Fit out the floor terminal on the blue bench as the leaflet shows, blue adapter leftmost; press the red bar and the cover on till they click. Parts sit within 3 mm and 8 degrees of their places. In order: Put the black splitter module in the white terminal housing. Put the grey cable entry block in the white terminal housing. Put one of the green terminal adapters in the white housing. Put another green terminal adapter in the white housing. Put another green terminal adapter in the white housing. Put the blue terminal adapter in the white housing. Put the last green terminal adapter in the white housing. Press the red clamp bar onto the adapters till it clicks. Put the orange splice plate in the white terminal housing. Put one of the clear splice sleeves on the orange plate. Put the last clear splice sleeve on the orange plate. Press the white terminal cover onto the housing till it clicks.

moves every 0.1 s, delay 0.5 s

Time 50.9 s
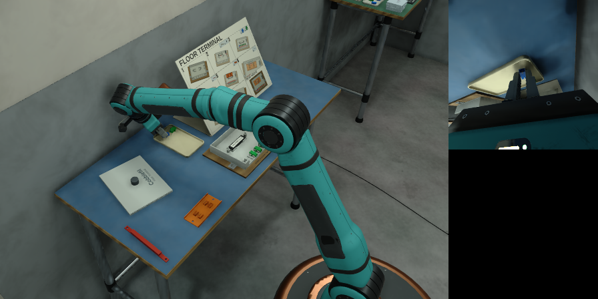C543 R447745534540587527444500583012

R565488472501454501500
R566495471500453501500
R566497471500453500500
R566499470500453500500
R564499471500455500500
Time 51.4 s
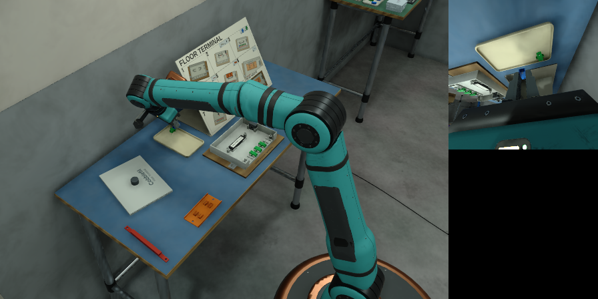C543 R464730527527587541416500554012

R561499471500457501500
R556499473500460501500
R552500475501462501500
R549504477501465500500
R545513479501468500500
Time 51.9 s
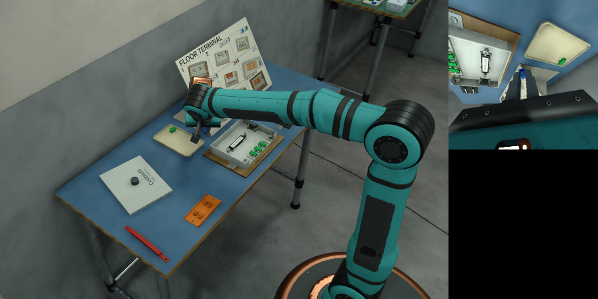C543 R491728515495587548401500489012

R539521481500472500500
R530527485500479500500
R521527490500485500500
R512522494
R506516497
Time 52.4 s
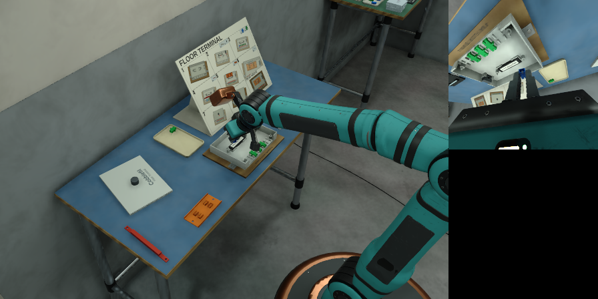C543 R513729505469587539422500438012

hold
R501503499
hold
hold
R500500499
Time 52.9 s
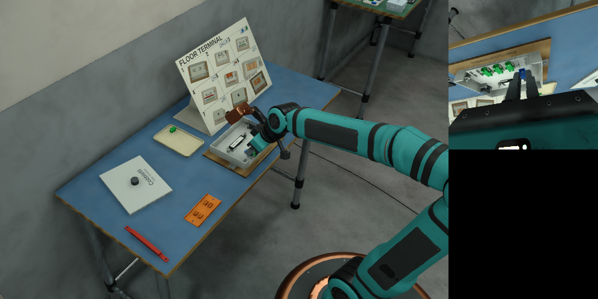C543 R523739500460587530439500420012

R500502499500500499500
R501504499
R501505500
R501506500
R500505500
hold
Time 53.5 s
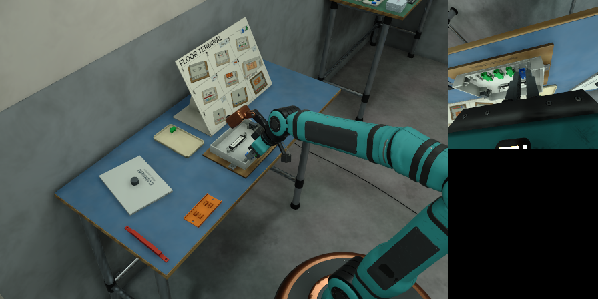C543 R524741500460587530440500420012

R500503499
R500503499499500500500
hold
hold
hold
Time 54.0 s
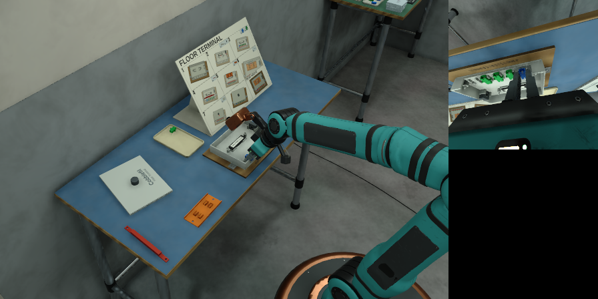C543 R524743500461587530440500420012

R500499500
R500495500
R500493500
R500492500
R500494499
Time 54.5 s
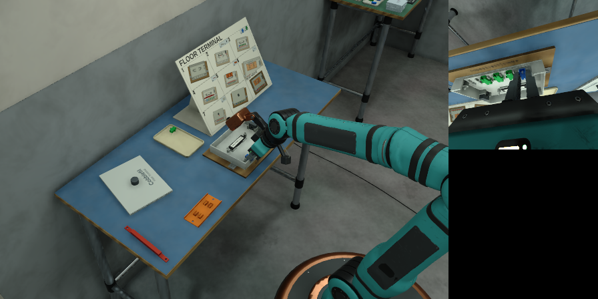C543 R524743500461587530440500420012

hold
hold
hold
R501500499
R501501499
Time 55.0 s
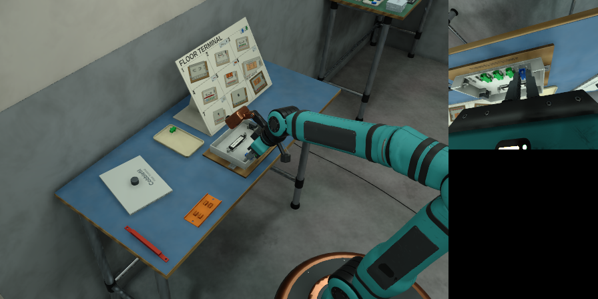C543 R523741500461587529440500420012

R501503499
R501505500
R501506500
R501505500
hold
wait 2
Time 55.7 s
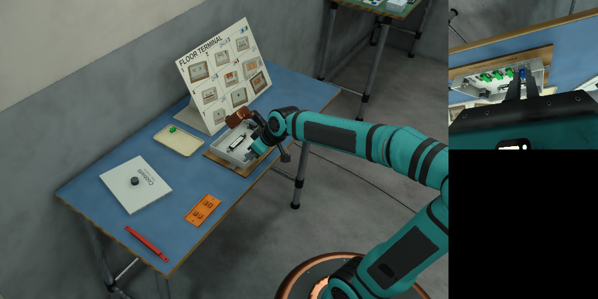C543 R523742500461587529440500420012

R500499499501500500510
R500499499500500500504
hold
hold
R500498499
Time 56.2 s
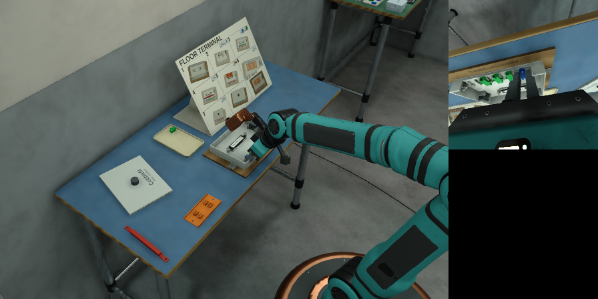C543 R523744500461587529440500420012

R501493500
R500485500
R494473504501504501500
R485464509501509502506
R470465518502518502500
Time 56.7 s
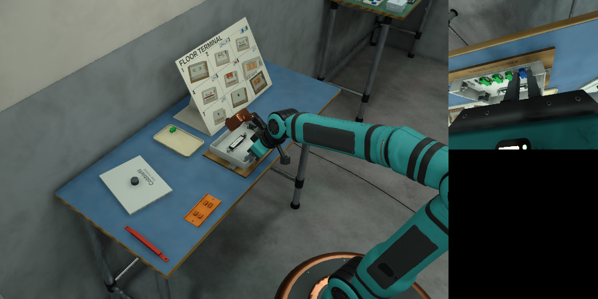C543 R523744500461587529440500420016

R457470526503525503500
R448481532504530503500
R445490533505531503500
R443495533505533503500
R441497534506534503500
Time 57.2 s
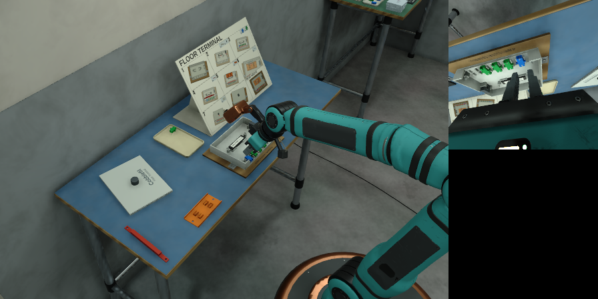C543 R519734503463587533433500426022

R438498536506536503500
R435499538507538502500
R434499538507539501500
R434499538507539500500
R437501536507537499500
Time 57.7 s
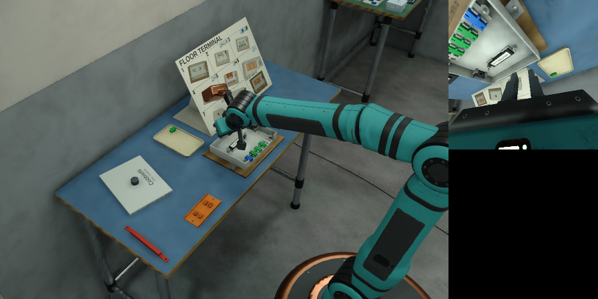C543 R497729516479583551407500462022

R443508532506533499500
R451516527505529499500
R463524521504522499500
R475527515503516499500
R486523509502509499500
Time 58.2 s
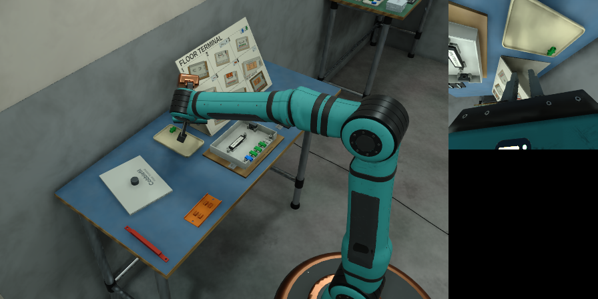C543 R470729532510578562401500515022

R494516504
hold
hold
hold
R501501499
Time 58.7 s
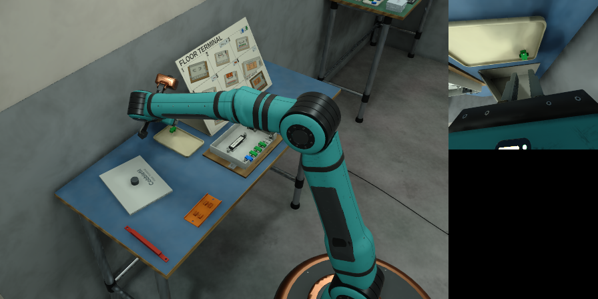C543 R454738541530574560411500545022

R500506500500501500500
R500512500
R500514500
R501513499
R501510499
R501507499
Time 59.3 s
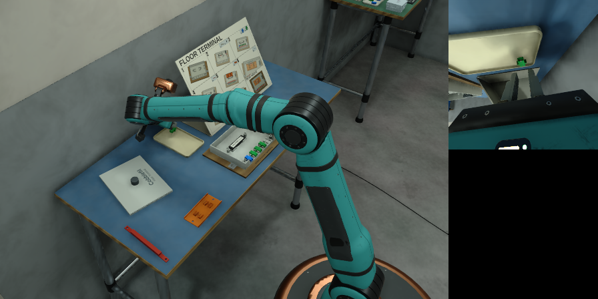C543 R454741541531574560411500546022

R501504500
hold
hold
R501498500500500500485
hold
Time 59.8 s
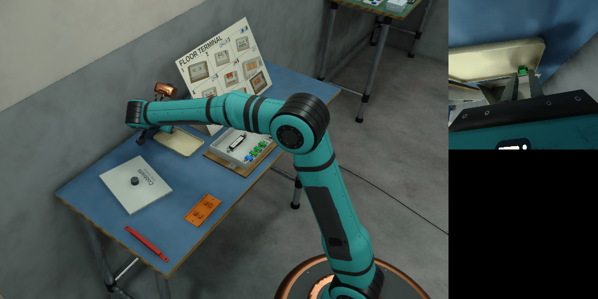C543 R453746541532574559412500547022

hold
hold
hold
R500499499
hold
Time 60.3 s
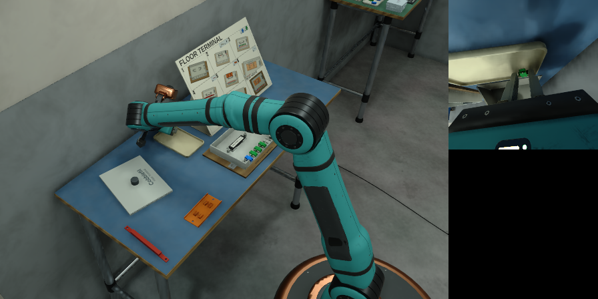C543 R454747541532574559412500547012

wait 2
R502492500
R504484499
R516471494500496500500
R531462489500490500500
R550459483500484500500
R563460478500479501500
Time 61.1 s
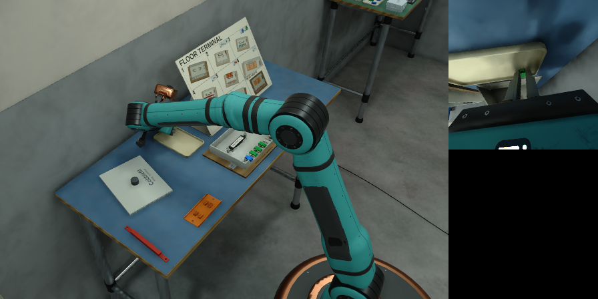C543 R453747541532574559412500547012

R572468476500475501500
R576478476500473500500
R578487476500471500500
R580494477500469500500
R579497478500468501500
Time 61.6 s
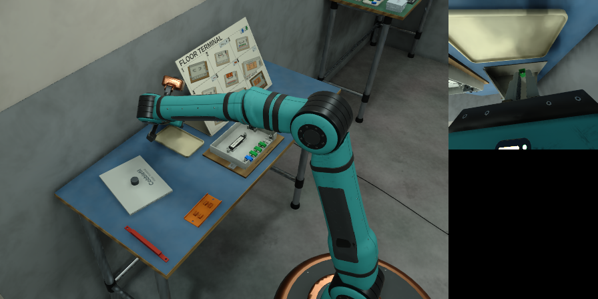C543 R467734537522574563406500533012

R573498481500469501500
R564498484500471500500
R554499489500474500500
R545499492500477500500
R539499495500479500500
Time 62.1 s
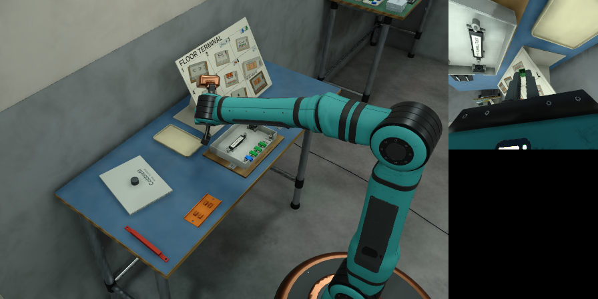C543 R499728527494574567400500491012

R536499496500481500500
R534499497501481500500
R532500498501481500500
R530501499501481500500
R529507500500481500500
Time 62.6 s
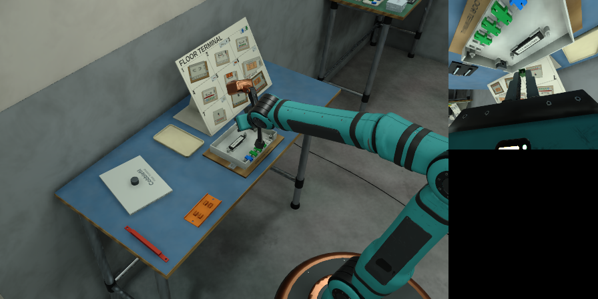C543 R521728523470574560410499455012

R528516501500480500500
R524525501500482500500
R518529502500486500500
R511526501500491500500
R506520500
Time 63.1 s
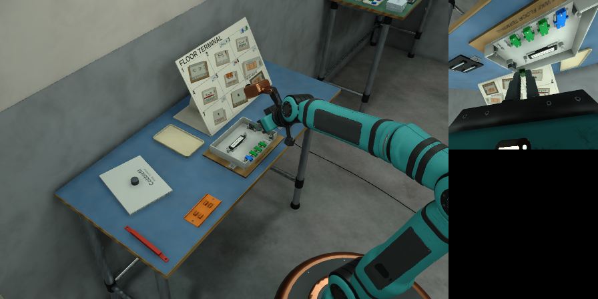C543 R534729522455574550426500433012

R503512500
hold
hold
hold
hold
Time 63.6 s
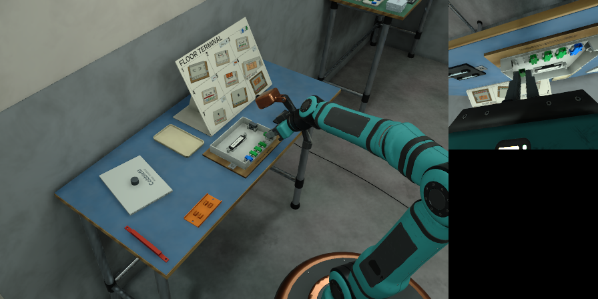C543 R541739523446574540439499420012

hold
R500499499
hold
R500499498
hold
R500499499
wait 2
R501500499501500500500
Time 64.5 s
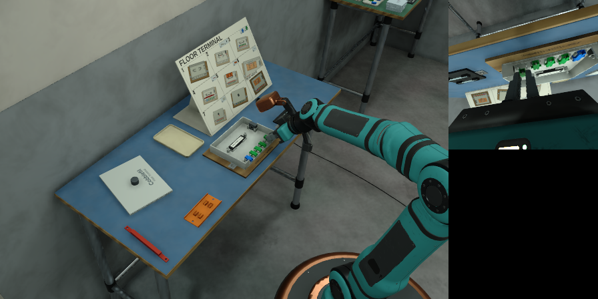C543 R541741523446574540440499420012

R501501499
R501503499
R501505500
R501506500
R501505500
R500504499
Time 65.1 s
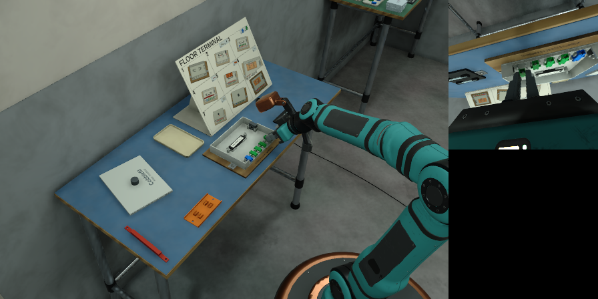C543 R541741523446574541440500420012

hold
hold
hold
R500498500
R500494500
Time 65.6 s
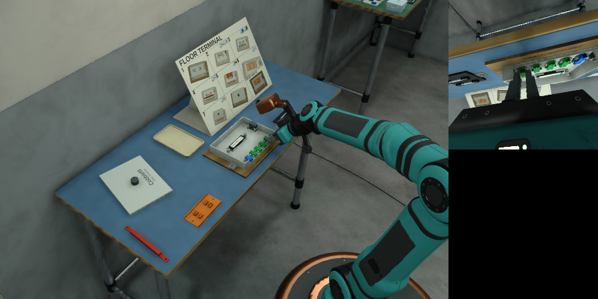C543 R541743523446573541440500420012

R500492500
R500492499
R500494499
hold
hold
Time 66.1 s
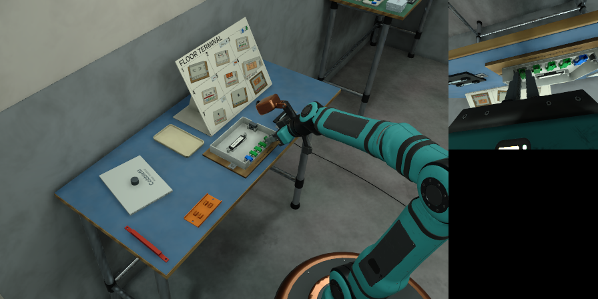C543 R541743523446574541440500420012

hold
R501500499
R501501499
R501503499
R501505500
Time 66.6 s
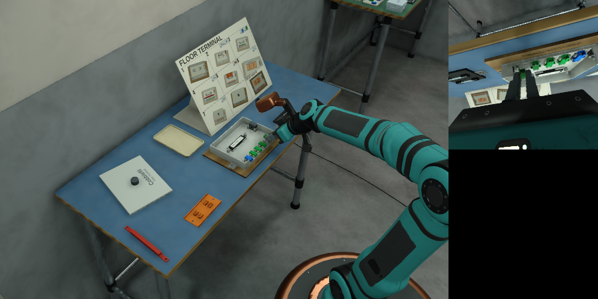C543 R541741523446574541440500420012

R500505500
R500505500
R500503499
hold
hold
hold
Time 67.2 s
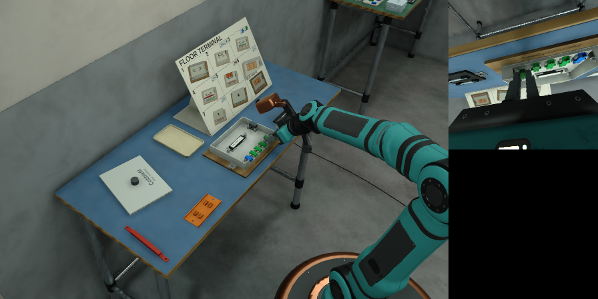C543 R541743523446574541440500420012

R501499499500500500510
R501499499500500500504
R501498500
R502493501
R500486499
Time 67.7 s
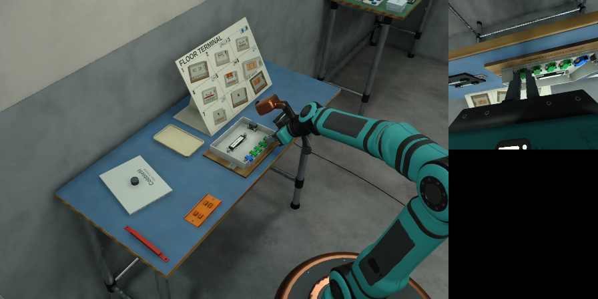C543 R541744523446574541440500420012

R496474495500500500500
R491465489500500499512
R480463477499500499500
R469466466498501498500
R459476455497501497500
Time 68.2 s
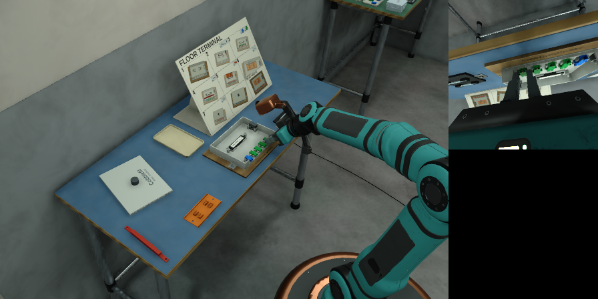C543 R541743523446574541440500420016

R454486449497501497500
R451494446497500497500
R449498444497500497500
R449499444497500497500
R449499444497500497500
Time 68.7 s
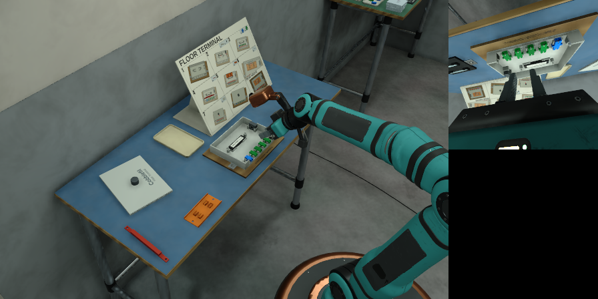C543 R532730513449576540439500421028

R448499443497500497500
R447499442497501497500
R446500441497501497500
R446500441496501497500
R446500441496500497500
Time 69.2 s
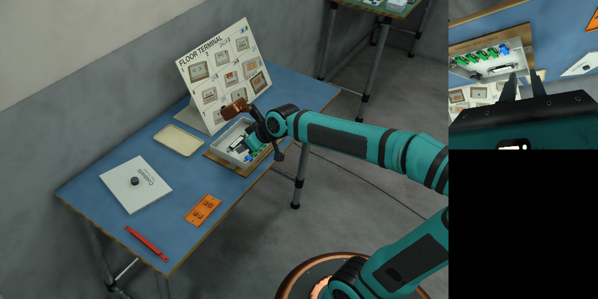C543 R511728491453580537438501422028

R446500441496500497500
R446500441496500497500
R446501440496500497500
R446501440496500497500
R446500441496500497500
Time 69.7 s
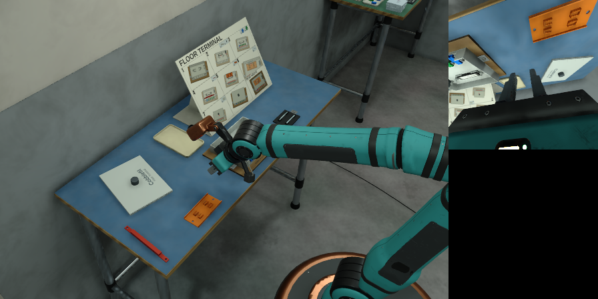C543 R489728467458584535437501423028

R447502442496501496500
R449504444496501496500
R454511448
R460519455497500497500
R469526465497500498500
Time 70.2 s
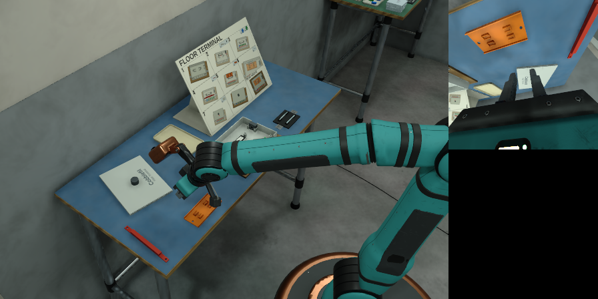C543 R467728443462587532436500423028

R477529475
R487525485
R494518493
R499510497
hold
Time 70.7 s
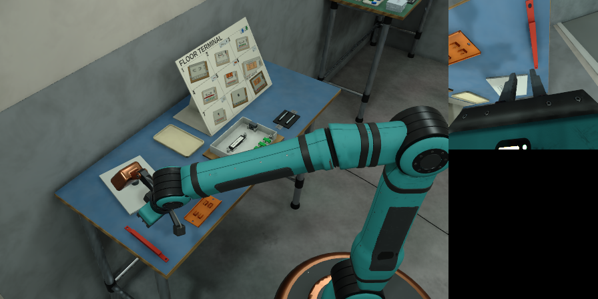C543 R448734423467590529435501424028

hold
hold
hold
hold
R501499501
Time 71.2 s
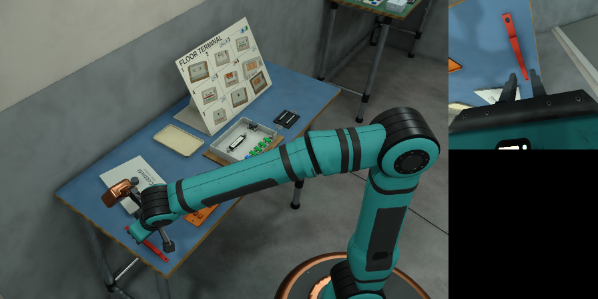C543 R444741419467590528435500424028

R502499502
hold
R502498501
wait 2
R501504500
R501509500
R501514501
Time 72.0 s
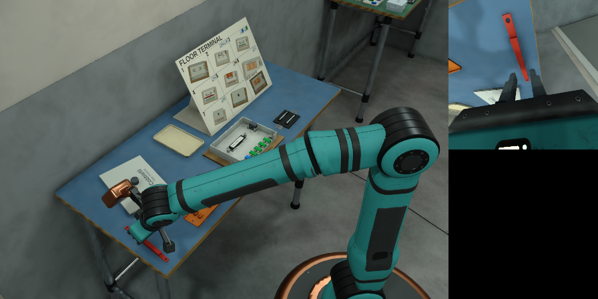C543 R445741420467590528435500424028

R501515501
R501513500
R501510500
R501507500
R502505500
hold
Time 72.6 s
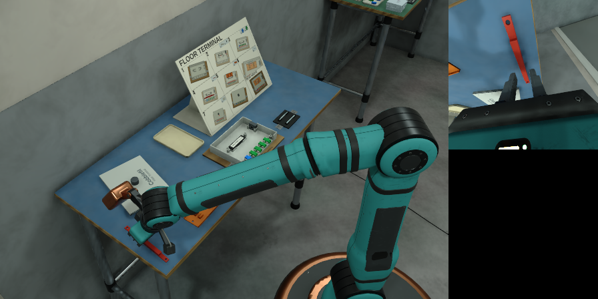C543 R445745420467590528435500424028

hold
R501499500
R501499500500500500479
hold
hold
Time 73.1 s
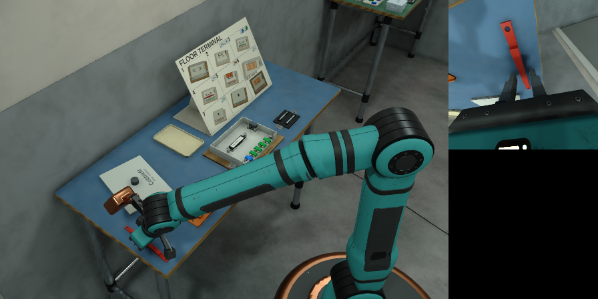C543 R445749420467590528435500424028

hold
hold
hold
R501492501
R503484503500501500500
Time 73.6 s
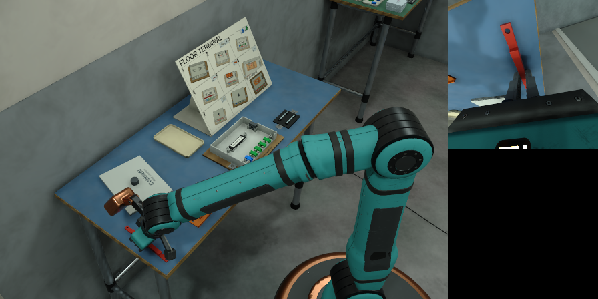C543 R445749420467590528435500424011

R509472510500504500500
R518462519500509500500
R532455533500515500500
R544454546500521500500
R553462556500525500500
R557473561500528500500
R558486563501529499500
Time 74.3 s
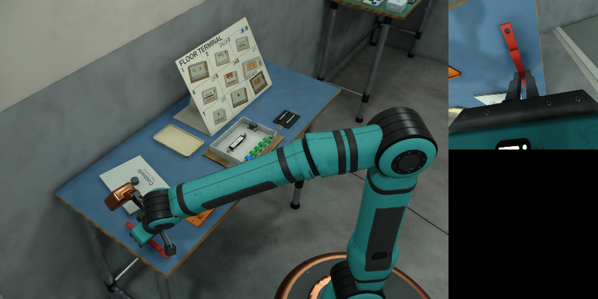C543 R447742422468590529432500426011

R559494563501529499500
R559497563501529499500
R560499563501529499500
R560499563501530499500
R560500563501530499500
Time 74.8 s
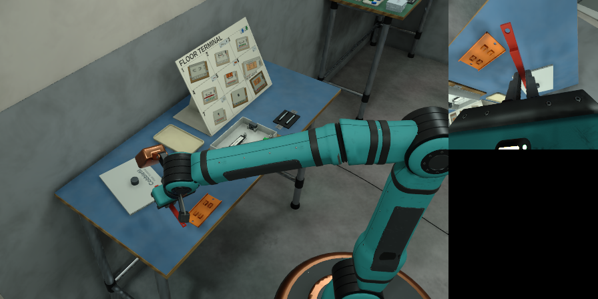C543 R467729444479591537412499453011

R560499562501530499500
R560499562501529499500
R560499561501529499500
R560500561501529499500
R558500560501529499500
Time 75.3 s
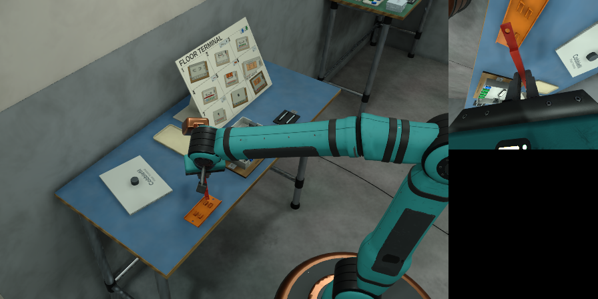C543 R491728470496591542400499493011

R556501558501527498500
R549506551501524498500
R542513542501520498500
R532521531501515499500
R522526522501511499500
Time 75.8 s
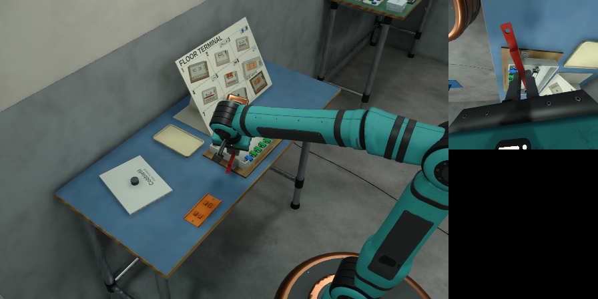C543 R515728495513591539406499534011

R513525512
R506518505
R502510501
hold
hold
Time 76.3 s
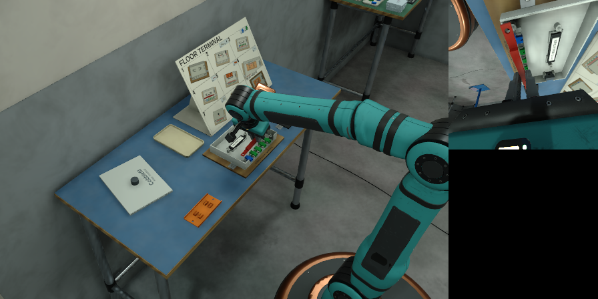C543 R531734512525591534419500558011

hold
hold
hold
hold
R500499499
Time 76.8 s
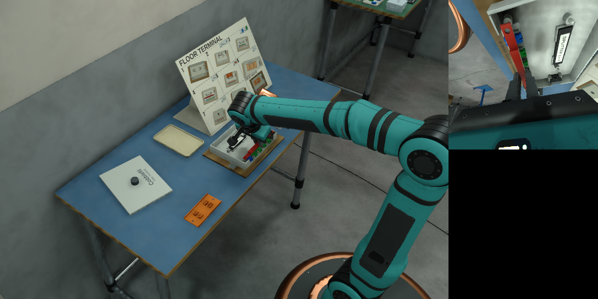C543 R532739513526590534420500560011

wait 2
R500500498
R500501498500500501500
R500503499
R500505499
R500505500
R500505499
R500504499
R501503499
hold
